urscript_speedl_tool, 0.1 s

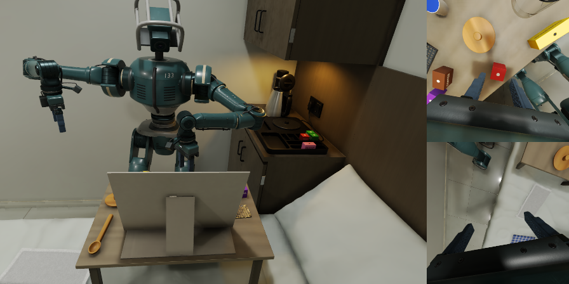R -573 437 946, 0 100 0, 60 0 -80, 110. L -71 580 903, 2 100 1, -62 0 79, 53. Base. Camera 1494, 3 45 89, 100 -7 0

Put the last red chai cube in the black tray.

speedl(in_tool([0.000, 0.000, 0.000, 0.00, 0.00, 0.00]), a=5) # right
rq_move(0) # right
speedl(in_tool([-0.002, 0.003, 0.036, 0.00, 0.00, 0.00]), a=5) # left
rq_move(131) # left
set_base([0.000, 0.000, 0.00])
